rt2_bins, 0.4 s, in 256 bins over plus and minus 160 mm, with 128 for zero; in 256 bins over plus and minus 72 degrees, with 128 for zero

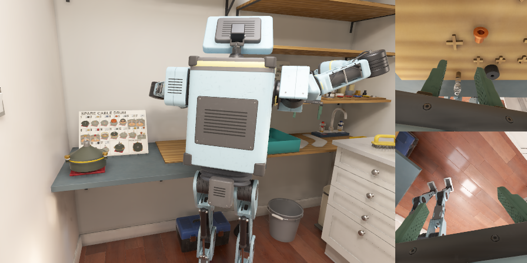R 326 -348 1117, 0 0 -100, 0 -100 0, 110. L 418 312 929, -30 -14 -95, 34 -94 3, 45. Base. Camera -1109 -191 1359, 92 30 -25, 31 -95 3

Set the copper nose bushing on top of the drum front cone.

0 128 128 128 128 128 128 0 152 122 116 121 150 140 151 128 128 128
